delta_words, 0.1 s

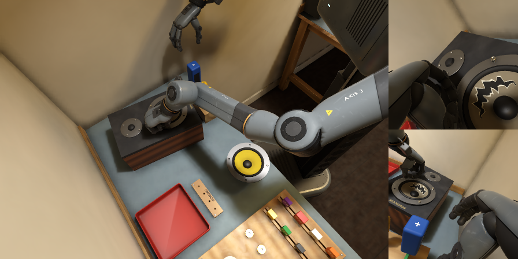R -78 656 738, 3 97 -25, -89 -9 -44, 64, tips 16 6 123, 27 87 125, 6 87 125, -16 88 121. L -192 767 438, 1 100 0, 99 -1 16, 0, tips 18 -38 107, 25 -57 111, 6 -44 67, -13 -41 60. Base. Camera 928, -7 87 48, 100 9 0

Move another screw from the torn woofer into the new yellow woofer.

R right 1 up 1 tipaway 0 open 1t500500501i500500500m500500500r500500500 L left 1 up 3 near 1 ccw 3 open 1t500499499i500505496m500500500r500500501
